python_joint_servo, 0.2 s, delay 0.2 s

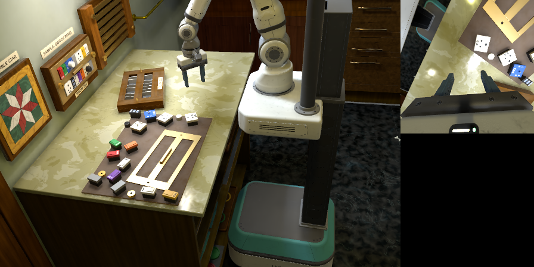R joints -7 10 141 -1 29 58, 374 34 157, 0 -1 -100, 76 65 -1, 62. Torso joints 580. Base. Camera -87 1347 940, 27 -75 -60, -96 -26 -9
arm.servo_j([-0.116, 0.174, 2.468, -0.025, 0.503, 1.005])
arm.gripper.move(0.062)
torso.move(0.580)
base.move(0.000, 0.000, 0.000)

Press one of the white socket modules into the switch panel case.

arm.servo_j([-0.329, 0.382, 2.435, -0.013, 0.320, 1.436])
base.move(0.000, 0.000, -0.001)
